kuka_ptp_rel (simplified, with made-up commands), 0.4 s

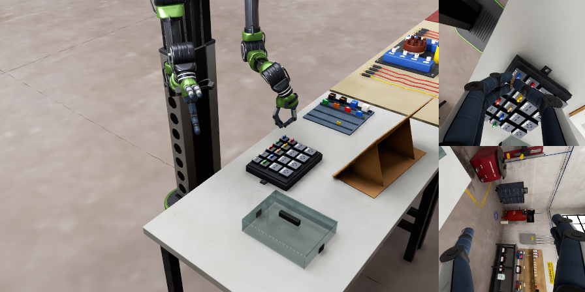R joints 31 -1 141 0 -100 0, 504 -469 1258, 85 -49 -17, 15 -8 99, 126, tips 0 -75 146, 12 74 147, -12 74 147. L joints -33 -2 105 -31 -89 -117, 431 49 941, -9 -5 -99, 83 55 -10, 0, tips 0 9 144, 12 -8 146, -12 -8 146. Torso joints 763. Base. Camera 1425 -1189 1966, -61 54 -58, 68 73 -4

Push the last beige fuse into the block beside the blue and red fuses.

L: PTP_REL {A1 -7.07, A2 8.44, A3 -10.55, A4 2.73, A5 6.13, A6 -6.72}
